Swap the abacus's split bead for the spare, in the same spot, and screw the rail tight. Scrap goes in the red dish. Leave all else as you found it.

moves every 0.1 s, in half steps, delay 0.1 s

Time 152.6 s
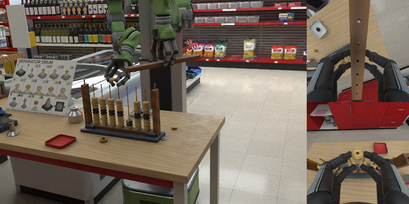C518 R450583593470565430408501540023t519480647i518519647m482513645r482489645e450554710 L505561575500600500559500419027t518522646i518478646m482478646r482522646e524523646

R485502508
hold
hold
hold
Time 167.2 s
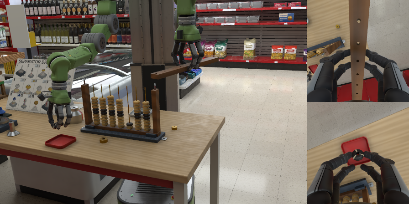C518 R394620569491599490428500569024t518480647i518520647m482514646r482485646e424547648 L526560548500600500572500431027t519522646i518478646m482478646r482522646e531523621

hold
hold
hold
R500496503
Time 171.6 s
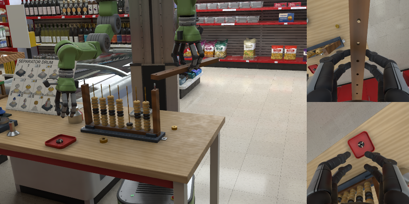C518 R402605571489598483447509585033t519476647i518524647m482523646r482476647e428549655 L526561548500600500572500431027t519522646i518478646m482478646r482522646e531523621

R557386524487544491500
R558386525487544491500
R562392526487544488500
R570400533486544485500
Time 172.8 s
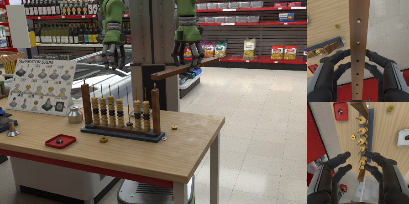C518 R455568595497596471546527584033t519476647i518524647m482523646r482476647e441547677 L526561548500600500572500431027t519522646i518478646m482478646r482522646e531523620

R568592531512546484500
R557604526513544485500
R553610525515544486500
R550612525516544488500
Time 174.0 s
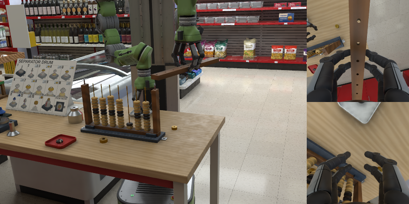C518 R483619609501600495595500530033t519476647i518524647m482523646r482476647e445566679 L526561548500600500572500431027t519522646i518478646m482478646r482522646e531523621

hold
hold
B496500497
B484501488
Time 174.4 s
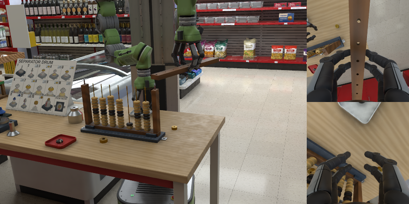C518 R483619609501600495595500530033t519476647i518524647m482523646r482476647e445566679 L526561548500600500572500430027t519522646i518478646m482478646r482522646e531523620

B468502476
R499496513 B455503466
B447503461
B446503460
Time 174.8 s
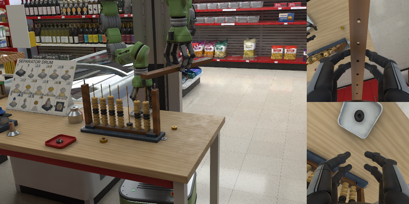C518 R479619623501600495597500523033t519476647i518524647m482523646r482476647e446566694 L517561558500600501566500425027t519522646i518478646m482478646r482522646e529523630

Lt499477490i501533484r501469486 B452503464
B465502473
B482501486
hold
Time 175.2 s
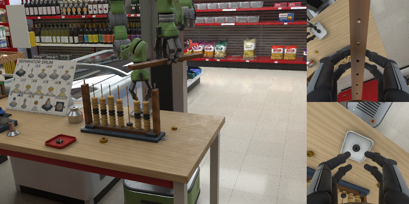C518 R477618645500600494599501514033t519476647i518524647m482523646r482476647e451566717 L509559578500600499559499419027t518522646i518478646m482478646r482522646e526523645

hold
R497502495
hold
hold
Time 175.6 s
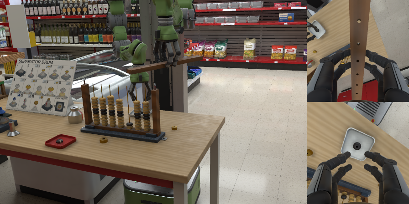C518 R476620641501600495599500514033t519476647i518524647m482523646r482476647e451566718 L508562573500600501559501419027t518522646i518478646m482478646r482522646e526523646

hold
hold
hold
hold
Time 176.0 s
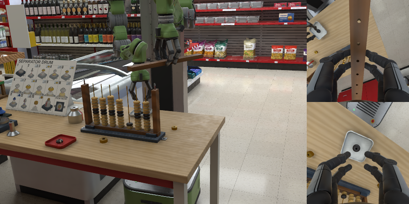C518 R477619644500600494599500514033t519476647i518524647m482523646r482476647e451566719 L508560576500600500559500419027t518522646i518478646m482478646r482522646e526523646

hold
R504502504501466501500
R510502509500430503500
R513504509502414504500
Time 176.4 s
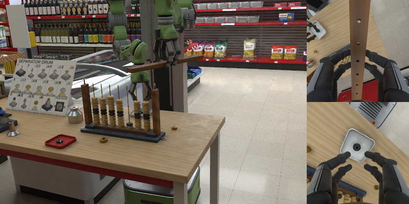C518 R477620643501600496595501530033t519476647i518524647m482523646r482476647e451566718 L508561575500600500559500419027t518522646i518478646m482478646r482522646e526523646

R512504508503414503500
R507506507503416500500
R506506508503416500500
R505506510501414501500
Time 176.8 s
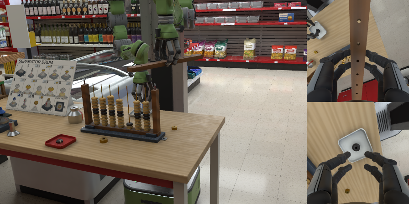C518 R479621644501600498560501580033t519476647i518524647m482523646r482476647e452565718 L508561576500600500559500419027t518522646i518478646m482478646r482522646e526523646

R504506514501414501500
R501504514500416500500
R500504516501416499500
R498504514501414499500
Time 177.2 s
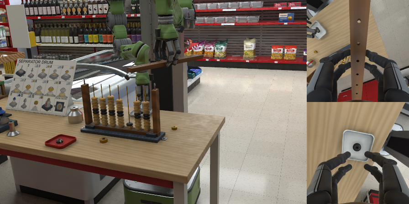C518 R480622646502600500501500600033t519476647i518524647m482523646r482476647e451564718 L508561575500600500559500419027t518522646i518478646m482478646r482522646e526523646

R497506513501414499500
R494506510501414499500
R491506510503416497500
R491504510501416496500
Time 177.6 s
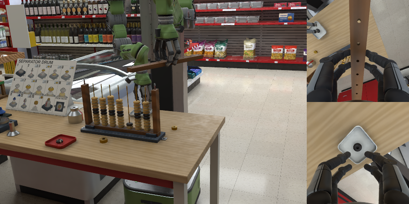C518 R479624649502600503442499581033t519476647i518524647m482523646r482476647e451563719 L508561575500600500559500419027t518522646i518478646m482478646r482522646e526523646

R489502509501422496500
R492500506500450497500
R497500503500480500500
hold
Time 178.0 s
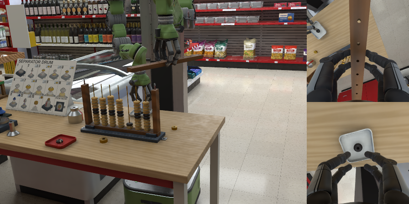C518 R477624650503600505412500547033t519476647i518524647m482523646r482476647e450562720 L508561575500600500559500419027t518522646i518478646m482478646r482522646e526523646

hold
R499522501500504500500
R497544503
R497546503499504499500
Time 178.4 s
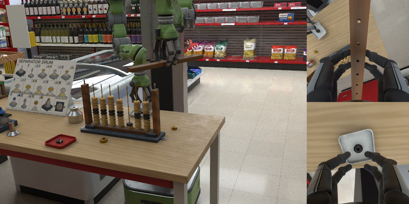C518 R477628650502600505412500548033t519476647i518524647m482523646r482476647e450563720 L508561575500600500559500419027t518522646i518478646m482478646r482522646e526523646

R499536501
R499526501
R500518503
hold
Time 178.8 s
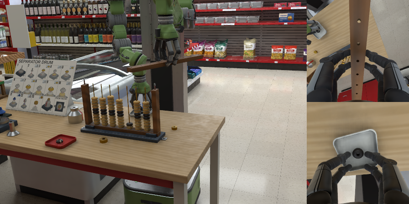C518 R477635650503600504413500549033t519476647i518524647m482523646r482476647e450564720 L508561575500600500559500419027t518522646i518478646m482478646r482522646e526523646

R500502503
Rt500503500i500497500m500498500r500503500
Rt500505500i500495500m500496500r500505500
Rt500505500i500495500m500496500r500505500
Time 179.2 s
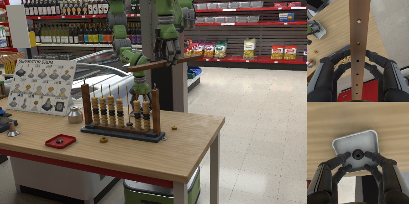C518 R477636650503600504413500549030t519477647i518523647m482523646r482477647e450564720 L508561575500600500559500419027t518522646i518478646m482478646r482522646e526523646

Rt500505500i500495500m500496500r500505500
Rt499500500i500499500m500496500r500505500
Rm500496501
Rt500502499i500498499m500499500r500501499
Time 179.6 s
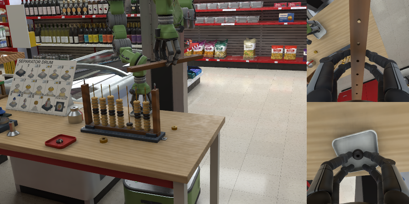C518 R477635650503600504413500549026t518480647i518522647m482518646r482483647e450564720 L508561575500600500559500419027t518522646i518478646m482478646r482522646e526523646

Rt500507498i500493498m500496498r500505498
Rt500508498i500492498m500495498r500505498
Rt500506498m500496498
hold
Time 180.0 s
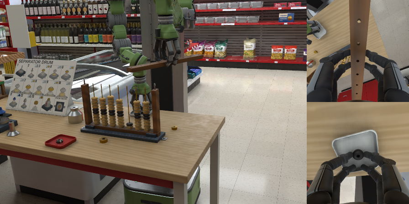C518 R477636650503600504413500549024t518482647i518521646m482514645r482488645e450564720 L508561575500600500559500419027t518522646i518478646m482478646r482522646e526523646

hold
R499480501
R499458499
R496438483
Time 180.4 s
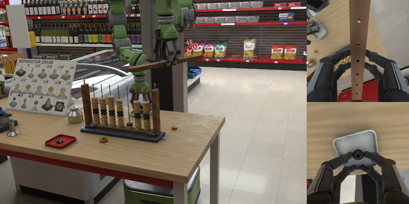C518 R477633650503600504413501549024t518482646i518521647m482512644r482489645e450564720 L508561575500600500559500419027t518522646i518478646m482478646r482522646e526523646

R492426464500498500500
R486420434
R480422411501496501500
R478424398501496501500
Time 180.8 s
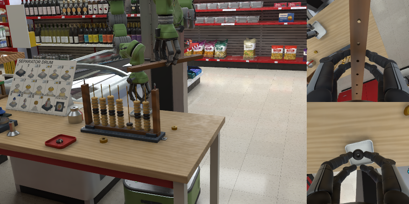C518 R475618639503600504412501548024t518482646i518521647m482512644r482489645e452561713 L508561576500600500559500419027t518522646i518478646m482478646r482522646e526523646

R480426396500496500500
R481426401500496500500
R481420403499496501500
R485414409499494501500
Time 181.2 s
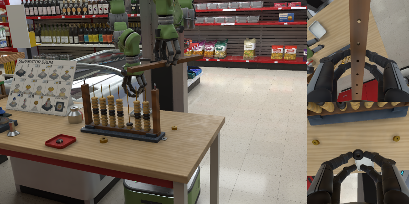C518 R471602617503600505411500545024t518482646i518521647m482512644r482489645e454550692 L508561575500600500559500419027t518522646i518478646m482478646r482522646e526523646

R492410413i499492498
R494412420497496500500
R494418425497496500500
R493436435
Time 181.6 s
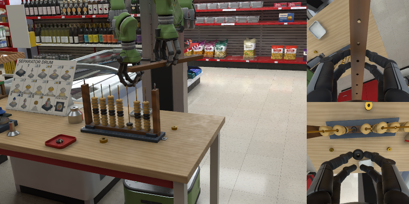C518 R469584598502600505409500542024t518481646i518521647m482512644r482489645e456534673 L508561575500600500559500419027t518522646i518478646m482478646r482522646e526523646

R493458448499498499500i499492498
R489484464i499492498
R487500475i499492498
R491504489i499492498
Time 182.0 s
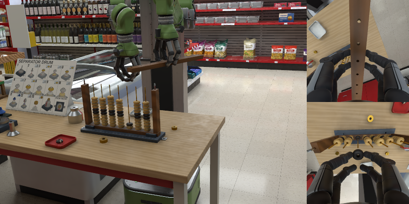C518 R468577587502600505409500541024t518481646i518521647m482512644r482489645e456522661 L508561575500600500559500419027t518522646i518478646m482478646r482522646e526523646

Ri499492498
Ri498492498
Ri498492498
Ri498492498
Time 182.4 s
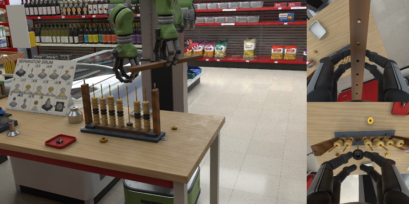C518 R467578586503600505409500541024t518481646i518521647m482512644r482489645e456521660 L508561575500600500559500419027t518522646i518478646m482478646r482522646e526523647

Ri498492498
Ri498492498
R498498506i498492497
Ri498492497
R498498506i498492498 Lt501477490i499533484m499531486r499469486
Ri498492498
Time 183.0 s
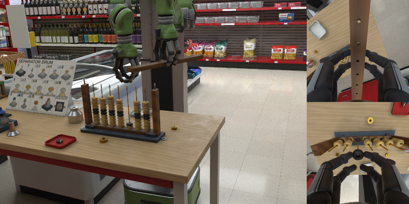C518 R467578586503600504409500541024t518481646i518521646m482512644r482489645e456521660 L508561575500600500559500419027t518522646i518478646m482478646r482522646e526523646

Ri498492498 Li499533484m499531486r499469486
R499502501i498492498 Lt500477490i499533484m499531486r499469486
R499508499i498492498 Li499533484m499531486r499469486
R499510499501500501500i498492498 Li499533484m499531486r499469486
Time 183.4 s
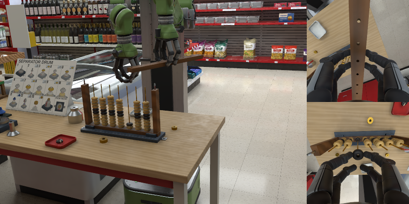C518 R467578586503600505409500541024t518481646i518521647m482512644r482489645e456521660 L508561575500600500559500419027t519522646i518478646m482478646r482522646e526523646

R497510503i498492498 Li499533484m499531486r499469486
R499506504i498492498 Li499533484m499531486r499469486
R498508506i498492498
R499508504496500502500i498492498
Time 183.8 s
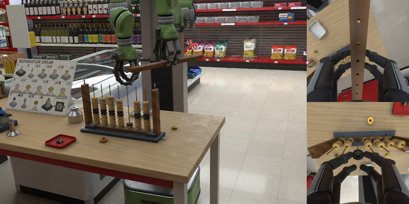C518 R467581585502600506409499541024t518481646i518521647m482512644r482489645e456521659 L508561575500600500559500419027t519522646i518478646m482478646r482522646e526523646

R499512504493500502500i497492497
R500516506488500505500i497492497
R499518507481500510500i497492497
R501520508472500513500i497492498
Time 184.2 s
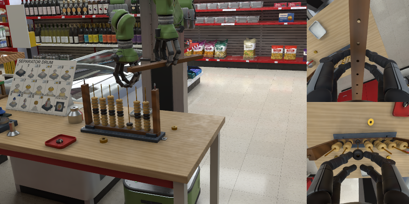C518 R467583585500600501409500541024t518481646i518521646m482512644r482489645e456526662 L508561575500600500559500419027t519522646i518478646m482478646r482522646e526523646

R502518510464500516500i497492498
R501518511459500519500i497492498
R501520511456500520500i497492498
R499524510456500520500i497493498
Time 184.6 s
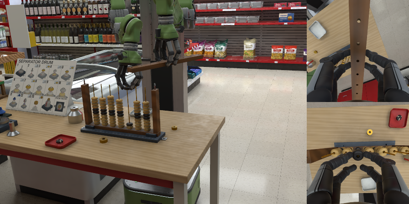C518 R467587586489596476409499541023t518481646i518520646m482512644r482489645e458540676 L508561575500600500559500419027t519522646i518478646m482478646r482522646e526523646

R498528509457500518500i497493498
R498528506459500519500i497493498
R497526503459498519500i497493498
R499522504461498517500i497493498
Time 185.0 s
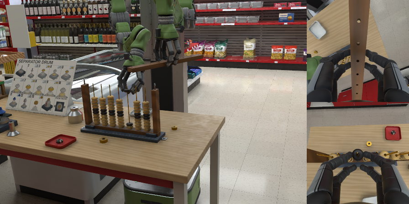C518 R467592586476582448409499541023t518481647i518520646m482512644r482489645e459554692 L508561575500600500559500419027t519522646i518478646m482478646r482522646e526523646

R499520504467500513500i497493498
R500514506478500510500i497493498
R501510508i497493498
R502508510i497493498
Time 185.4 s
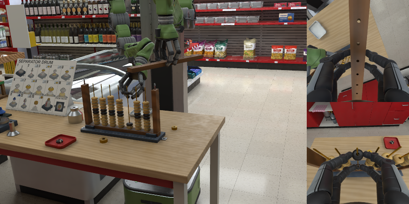C518 R467595586469565431409500541023t518481647i518520646m482512644r482489645e458560701 L508561575500600500559500419027t519522646i518478646m482478646r482522646e526523646

R502508510i497493498
R502512510i497493498
R501522508i497493498
R499540507i497493498
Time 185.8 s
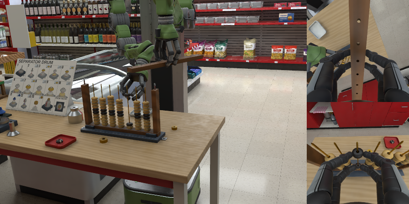C518 R467598587469564430409500541023t518481647i518520646m482512644r482489645e458561703 L508561575500600500559500419027t519522646i518478646m482478646r482522646e526523646

R499558504t500503500i497497500m500502501r500499501
R499570501i497498500
R499574501i497498499r500499500
R497574503i497497499
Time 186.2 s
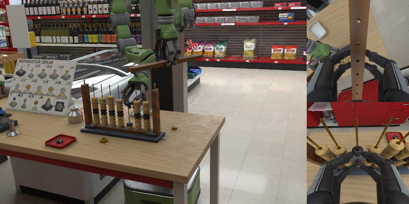C518 R468609588468564430409499541019t518483646i518518646m482513645r482488645e458562703 L508561576500600500559500419027t519522646i518478646m482478646r482522646e526523646

R497574503i497497499
R499562501i497498499
R499542501i497498500
R497522503t500501499i499499500
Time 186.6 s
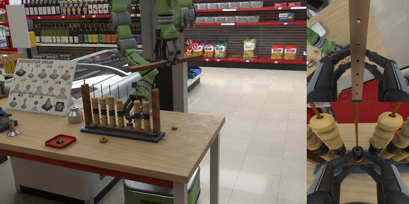C518 R468625588468564430409499541019t518483647i518518646m482514645r482488645e459563700 L508561575500600500559500419027t519522646i518478646m482478646r482522646e526523646

Rt500499500i500499500
Ri500501500m500501500r500499500
Rt500498500i500502500m500502500r500498500
Rt500498500i500503500m500503500r500497500
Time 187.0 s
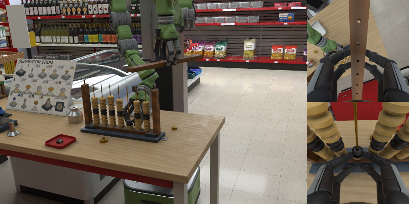C518 R468628588468564430409499541020t518482647i518518646m482514645r482488645e459563700 L508561575500600500559500419027t519522646i518478646m482478646r482522646e526523646

hold
Ri500504500
hold
Ri500505501
hold
Ri500505501
Ri500505501
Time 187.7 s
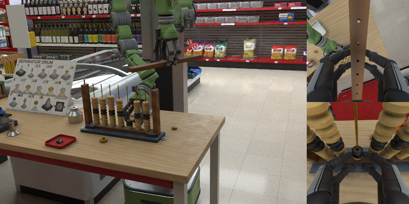C518 R468628588468564430409499541023t518480647i518519645m482517645r482485645e460563700 L508561575500600500559500419027t519522646i518478646m482478646r482522646e526523646

Ri500506501
R501494508
R505484518i500506502
R503468532
R495450541i500498501m500502501r500497501
R478440542t500496500i500500499m500506501r500492501
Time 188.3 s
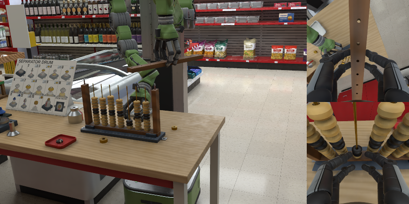C518 R468624591469564430409500541029t518480647i518525647m482517645r482485645e458564704 L508561575500600500559500419027t519522646i518478646m482478646r482522646e526523646

R458436535i500499499m500506501
R444434530m500505501r500494501
R441434528
R443440519
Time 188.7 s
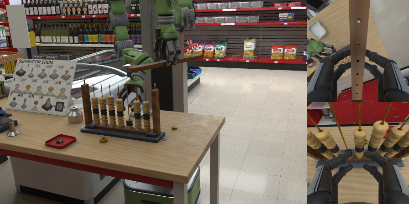C518 R461611599469564430409500540031t518476647i518523646m482522646r482478646e453566715 L508561576500600500559500419027t519522646i518478646m482478646r482522646e526523646

R448450505m500501500r500499500
R460466488i500501501
R473484476
R484498473
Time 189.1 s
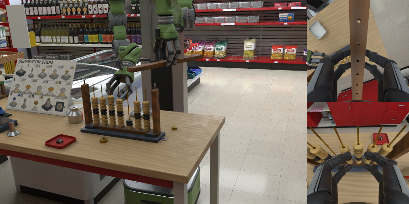C518 R450601600469564430409500540032t518476647i518524646m482524647r482477646e450565718 L508561576500600500559500419027t519522646i518478646m482478646r482522646e526523646

R489500477
R492500488
hold
hold
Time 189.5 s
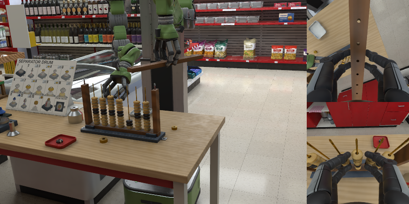C518 R447601594469564430409499541033t518476647i518525647m482524647r482476646e450565714 L508561575500600500559500419027t519522646i518478646m482478646r482522646e526523646

R500498503t500503500i500496500m500497500r500502500
Rt500505500i500494500m500495500r500504500
Rt500505500i500494500m500495500r500504500
Rt500505500i500494500m500495500r500504500
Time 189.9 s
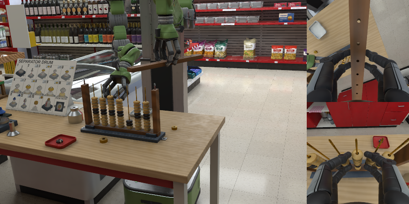C518 R447601594469564430409500541028t518478647i518522647m482522647r482478646e450565714 L508561576500600500559500419027t519522646i518478646m482478646r482522646e526523646

Rt500500499i500499499m500495500r500504500
Ri500499499m500495500r500504500
Rt500499499m500497500r500504500
Rt500506499i500492498m500496498r500503499
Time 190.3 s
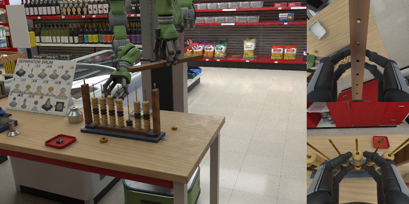C518 R448601594469564430409499541026t518479646i518520647m482516647r482483646e450565714 L508561575500600500559500419027t519522646i518478646m482478646r482522646e526523646

Rt500508499i500491498m500495498r500504498
Rm500496498
hold
Ri500491497
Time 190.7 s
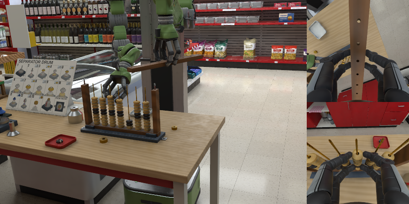C518 R447601594469564430409500541023t518480647i518520647m482511645r482487645e450565714 L508561575500600500559500419027t519522646i518478646m482478646r482522646e526523646

hold
hold
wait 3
R500498500
hold
